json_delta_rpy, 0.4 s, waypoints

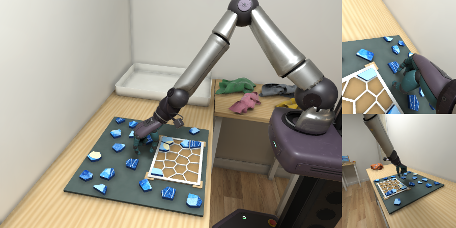R 586 76 66, 2 1 -100, 88 48 3, 19, tips 15 23 124, 15 71 125, 7 43 74, -10 40 66, -21 39 59. Base. Camera 401 736 659, 12 -84 -53, -98 -18 5

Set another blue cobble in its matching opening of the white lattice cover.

{"arm": {"position": {"x": 78.7, "y": 126.1, "z": 0.0}, "rotation": {"roll": 0.4, "pitch": -0.5, "yaw": 31.5}, "grip": 0.21, "thumb": {"thumb_x": 0.1, "thumb_y": -0.8, "thumb_z": 0.1}, "index": {"index_x": 0.1, "index_y": -0.5, "index_z": 0.0}, "middle": {"middle_x": 0.0, "middle_y": 0.1, "middle_z": 0.3}, "ring": {"ring_x": -0.1, "ring_y": -0.1, "ring_z": 0.0}, "little": {"little_x": -0.4, "little_y": 0.0, "little_z": -0.8}}, "base": {"forward": -0.7, "left": -0.5, "turn_left": 0.0}}
